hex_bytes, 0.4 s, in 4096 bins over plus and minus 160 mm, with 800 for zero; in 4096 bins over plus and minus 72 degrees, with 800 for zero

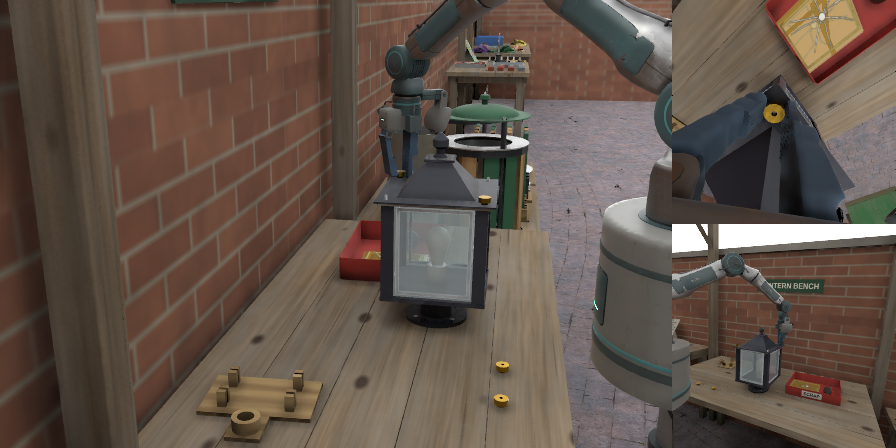R 154 381 1670, -1 100 1, 91 0 41, 23. Base. Camera 684, 0 29 96, 100 1 0

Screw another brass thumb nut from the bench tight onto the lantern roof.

7A37D77F18027FCC7BCAF800800800
